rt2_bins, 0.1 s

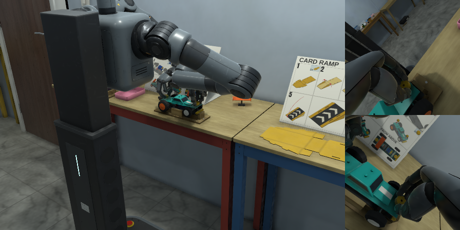R 419 -118 86, 2 2 -100, 100 6 2, 15, tips 16 29 123, 25 60 124, 6 61 124, -14 43 56. L 415 57 85, -1 1 -100, 93 -36 -1, 14, tips 18 -30 123, 25 -62 124, 6 -60 124, -14 -43 57. Base. Camera -785 -937 673, 71 57 -41, 61 -79 -4

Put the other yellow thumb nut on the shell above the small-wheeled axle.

0 128 128 128 127 129 103 255 128 128 128 128 128 128 128 128 128 128 128 128 128 128 128 127 129 103 255 128 128 128 128 128 128 128 128 128 128 128 128 128 128 128
